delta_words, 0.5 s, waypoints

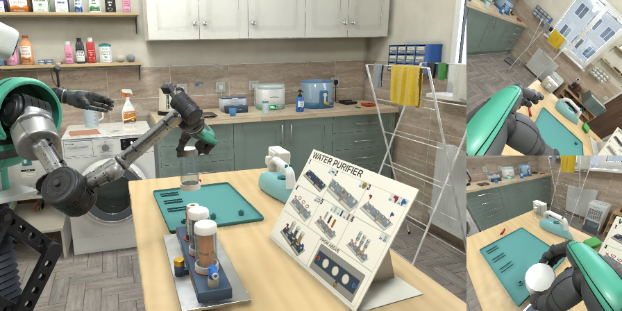R -129 283 1181, -42 79 44, 71 -1 70, 48, tips 15 15 124, 24 78 126, 6 78 125, -10 43 56, -22 41 51. L -530 205 1692, 79 27 -55, -55 -8 -83, 96, tips 15 12 123, 21 -106 124, 4 -106 125, -13 -107 122, -28 -104 102. Base. Camera 570, 0 24 97, 100 2 0

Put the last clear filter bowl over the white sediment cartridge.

R right 10 down 21 near 39 ccw 4 close 15t502521496i499490499m500490497r500500500l501499501 L right 0 B500500500
